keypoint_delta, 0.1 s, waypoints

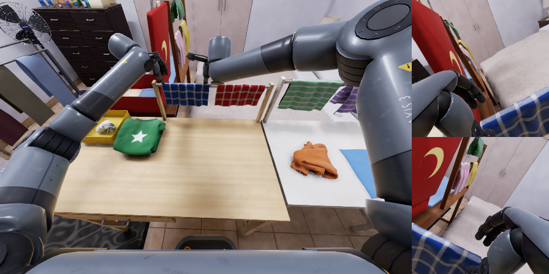R 0 330 640, -18 96 21, 9 -20 98, 45, tips 17 16 123, 26 77 125, 6 77 125, -15 78 121. L -202 326 646, 21 96 20, 0 20 -98, 45, tips 16 -16 124, 26 -77 125, 6 -78 124, -15 -78 121. Base. Head 0 50. Camera 1400, 0 77 64, 100 0 0

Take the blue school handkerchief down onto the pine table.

R500511508500499503499501495t500503500i500498500m500499500r500499500 L503510508499499505500500497t501497500i500501500m500500500r500500500 B500500500
